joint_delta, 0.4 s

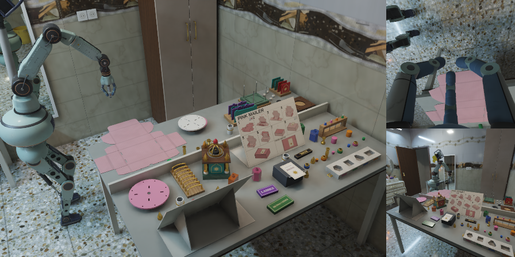R joints 3 30 101 0 44 35, 497 -23 162, -1 0 -100, 79 -62 -1, 21, tips 0 -19 147, 16 9 146, -15 9 146. Torso joints 308. Base. Camera 155 -2187 1271, 34 76 -56, 90 -43 -4

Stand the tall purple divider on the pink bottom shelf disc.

R500502498500501500499i500500500m500500500 B528510488
